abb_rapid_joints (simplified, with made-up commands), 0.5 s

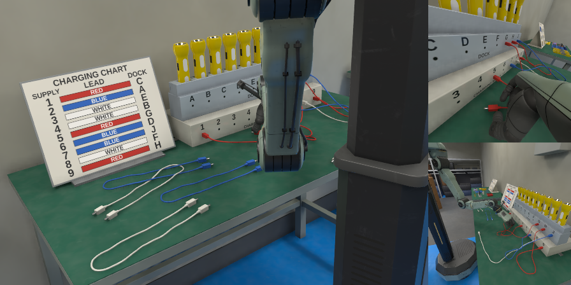R joints 55 20 84 -4 -60 43, 497 -542 25, 43 1 -91, 2 -100 0, 15, tips 22 32 128, 23 81 131, 7 53 89, -14 49 79. Torso joints 632. Base. Camera -285 631 599, 59 -70 -40, -78 -62 -7
MoveAbsJ [54.6,20.4,83.6,-3.6,-60.5,43.1], v10, fine, tool0;
g_MoveTo 15.3;
Set_thumb [22.4,32.3,128.3];
Set_index [23.0,80.8,130.7];
Set_middle [7.5,52.5,89.0];
Set_ring [-13.8,48.8,79.4];
Set_torso [632.0];
Set_base [0.0,0.0,0.0];

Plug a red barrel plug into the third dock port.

MoveAbsJ [54.1,22.4,75.8,-4.2,-54.8,44.1], v80, fine, tool0;
g_MoveTo 14.9;
Set_thumb [21.9,32.2,129.0];
Set_index [23.0,80.6,130.6];
Set_middle [7.4,52.4,88.8];
Set_ring [-13.8,48.9,78.7];
